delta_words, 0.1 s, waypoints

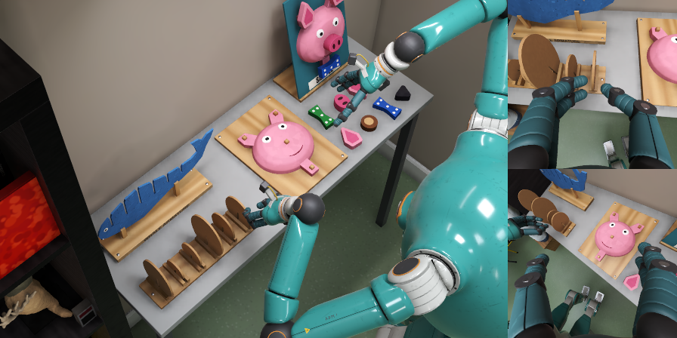R 220 1493 1207, -65 75 -11, 8 22 97, 126, tips 0 -75 146, 12 74 147, -12 74 147. L 9 1638 972, -51 75 42, 68 5 73, 19, tips 0 21 145, 12 -15 146, -12 -15 146. Base. Camera 1778, 0 83 56, 100 0 0

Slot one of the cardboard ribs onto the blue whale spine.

R right 0 L right 0 cw 1 close 8t500493498i500504499m500504499 B500500500
